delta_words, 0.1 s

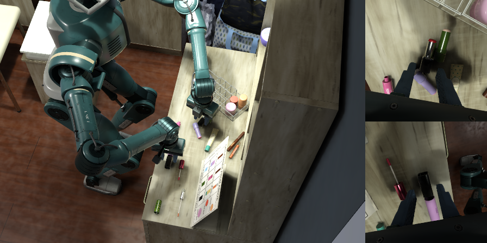R -35 1683 860, 1 100 0, -98 1 21, 36. L 86 1682 1023, 0 100 1, 83 0 -56, 36. Base. Camera 1722, 1 86 52, 100 -1 0

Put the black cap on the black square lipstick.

R left 1 down 13 L down 12 near 1 tipaway 0 B500500500
